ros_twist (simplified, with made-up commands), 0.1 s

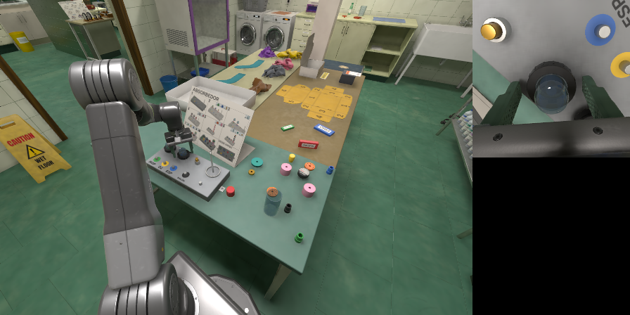R 487 -426 69, 0 0 -100, 50 87 0, 72. Base. Head -52 45. Camera -118 -67 696, 43 -56 -71, -79 -62 0

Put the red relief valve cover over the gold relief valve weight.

twist: {linear: {x: -0.033, y: 0.017, z: 0.164}, angular: {x: 0.00, y: 0.00, z: 0.21}}
gripper: {position: 0.053}
cmd_vel: {linear: {x: 0.000, y: 0.000}, angular: {z: 0.00}}
head: {pan: 0.00, tilt: 0.00}
